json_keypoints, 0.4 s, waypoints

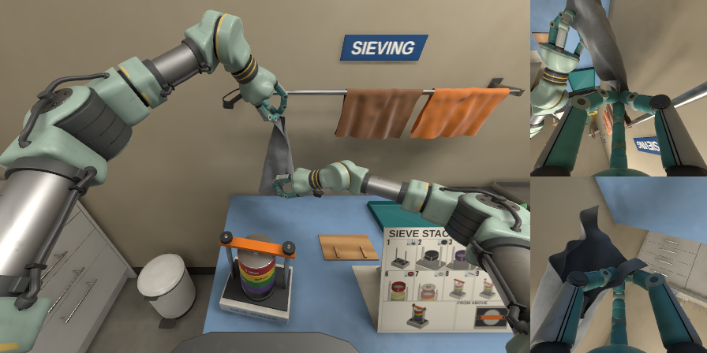R 660 -45 1025, 47 70 -53, -83 56 1, 0, tips 0 -10 145, 5 4 144, -6 4 143. L 679 -34 1285, 46 -49 -74, 77 63 7, 3, tips 0 10 144, 8 -4 144, -8 -5 144. Base. Head 0 36. Camera 115 -1 1466, 81 0 -59, 0 -100 0
{"right": {"points": [603.9, -130.0, 1088.7, 668.8, -51.0, 1025.1, 652.2, -39.9, 1025.2], "thumb": [0.0, -9.6, 144.5], "index": [4.9, 4.0, 143.6], "middle": [-6.4, 4.3, 143.4]}, "left": {"points": [623.7, 24.4, 1374.5, 687.6, -27.1, 1286.2, 670.1, -41.3, 1284.7], "thumb": [0.0, 9.7, 143.8], "index": [7.9, -4.0, 144.0], "middle": [-8.2, -4.5, 143.8]}, "base": [0.0, 0.0, 0.000], "head": [0.001, 0.627]}

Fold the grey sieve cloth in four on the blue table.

{"right": {"points": [594.9, -141.4, 1094.3, 658.1, -65.8, 1025.1, 641.7, -54.3, 1025.6], "thumb": [0.0, -3.6, 141.0], "index": [-1.7, -1.0, 138.9], "middle": [1.3, -0.7, 138.5]}, "left": {"points": [630.7, 30.6, 1366.3, 694.1, -21.0, 1277.9, 679.6, -34.7, 1277.7], "thumb": [0.0, 0.0, 138.7], "index": [-5.6, 3.0, 135.6], "middle": [5.4, 2.7, 135.3]}, "base": [0.0, 0.1, 0.000], "head": [0.001, 0.625]}
